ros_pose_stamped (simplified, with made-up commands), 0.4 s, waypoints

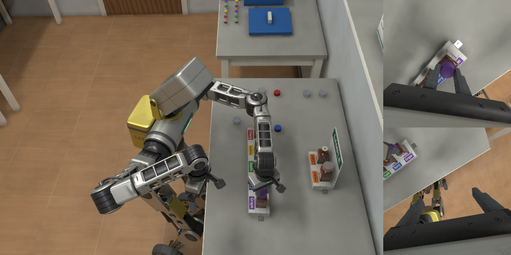R 280 -290 326, 0 0 -100, 0 -100 0, 110. L 453 -93 118, 0 0 -100, -70 -72 0, 31. Base. Camera 588 -893 1469, -30 58 -76, 92 37 -8
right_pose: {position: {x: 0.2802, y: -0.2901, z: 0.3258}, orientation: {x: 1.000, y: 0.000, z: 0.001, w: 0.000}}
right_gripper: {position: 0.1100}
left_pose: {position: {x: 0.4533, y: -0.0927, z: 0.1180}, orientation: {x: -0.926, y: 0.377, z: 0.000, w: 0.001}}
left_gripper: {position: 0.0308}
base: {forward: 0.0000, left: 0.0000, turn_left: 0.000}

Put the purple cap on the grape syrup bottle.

right_pose: {position: {x: 0.2807, y: -0.2903, z: 0.3257}, orientation: {x: 1.000, y: 0.000, z: 0.000, w: 0.000}}
left_pose: {position: {x: 0.4533, y: -0.0928, z: 0.1149}, orientation: {x: -0.884, y: 0.468, z: 0.001, w: 0.003}}
left_gripper: {position: 0.0208}
